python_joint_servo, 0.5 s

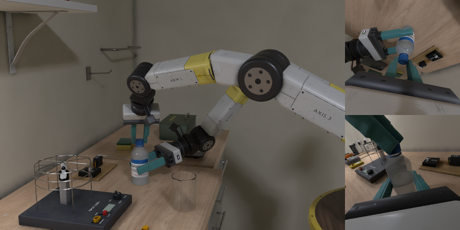R joints 22 55 8 89 102 48 28, 829 -137 58, 72 64 -26, 66 -75 0, 55. L joints -14 58 4 46 18 57 -59, 822 -146 154, 24 -52 -82, 91 41 0, 26. Camera 417 1010 491, 24 -95 -21, -97 -25 0
right.servo_j([0.377, 0.959, 0.144, 1.557, 1.787, 0.845, 0.496])
right.gripper.move(0.055)
left.servo_j([-0.246, 1.015, 0.063, 0.800, 0.311, 0.994, -1.026])
left.gripper.move(0.026)

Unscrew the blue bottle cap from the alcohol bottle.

right.servo_j([0.376, 0.957, 0.146, 1.565, 1.805, 0.837, 0.482])
right.gripper.move(0.050)
left.servo_j([-0.464, 0.888, -0.215, 1.093, 0.322, 0.664, -0.518])
left.gripper.move(0.000)
